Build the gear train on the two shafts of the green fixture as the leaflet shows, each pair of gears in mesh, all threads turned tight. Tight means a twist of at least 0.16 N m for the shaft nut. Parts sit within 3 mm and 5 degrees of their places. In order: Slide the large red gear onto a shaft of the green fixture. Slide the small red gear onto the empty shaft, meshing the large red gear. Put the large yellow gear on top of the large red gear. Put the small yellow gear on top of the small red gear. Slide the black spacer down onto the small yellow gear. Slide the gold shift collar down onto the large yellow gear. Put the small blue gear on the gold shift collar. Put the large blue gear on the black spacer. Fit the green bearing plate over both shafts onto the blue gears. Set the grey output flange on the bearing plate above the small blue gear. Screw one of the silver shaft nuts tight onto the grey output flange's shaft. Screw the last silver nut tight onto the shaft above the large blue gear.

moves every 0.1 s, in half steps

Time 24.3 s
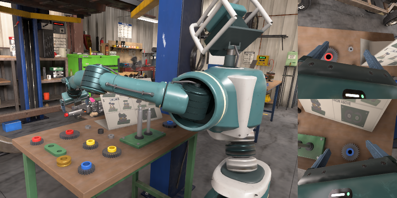C513 R532588556446582518532500595110e636535556 L402581512478573565583479552110e455527415

L477532462473504514500e502502502
L480524467477502512500e502500504
L482518473483502509500e500502504
L486514479486502507500e500504502
L493508486492500505500
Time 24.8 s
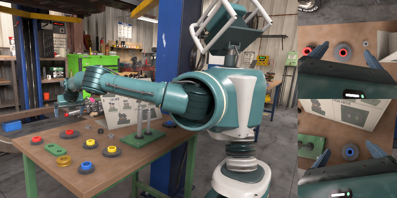C513 R532588556446582518532500595110e636535556 L397588504472581551586498551110e455528415

L498504494496500502500
L498500498
hold
hold
R500510500500500500492 L500510500500500500492
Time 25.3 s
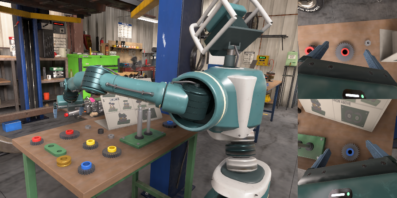C513 R532588556446582518532500595110e636535556 L396588503471582549586500551110e455528415

R500520500500500500478 L500520500500500500478
R500524500 L500522502
R500522500500500500478 L500520500500500500474
R500518500 L500520500
R500520500500500500481 L500520500500500500478
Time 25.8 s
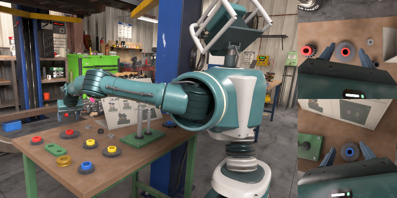C513 R532594556446582518532500595070e635536556 L396594503471582549586500551069e454531416

R500520500 L500520502
R500520500500500500493 L500520500500500500493
R500524500 L500522500
R500526500e490498503 L500522500
R500518500 L502516502
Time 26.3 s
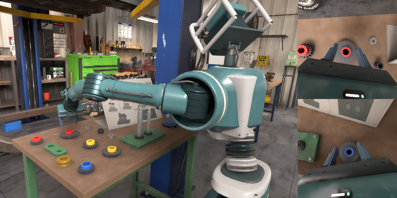C513 R532600556446582518532500595058e634536557 L396599503471582549586500551058e454534417

L500508500
L500504500
hold
hold
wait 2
L502514498
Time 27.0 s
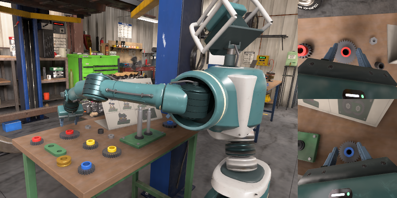C513 R532600556446582518532500595058e634536557 L397600503471582549586500551058e455534417

L502528498
L502534498
L502532500
L500528500
L500524500
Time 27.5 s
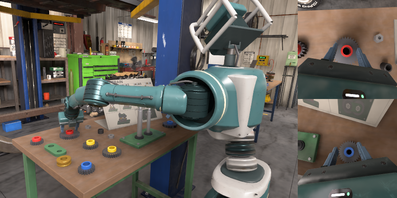C513 R532600556446582518532500595058e634536557 L397609503471582549586500551058e455539418

L500512500
hold
hold
L500500500500500500469
hold
hold
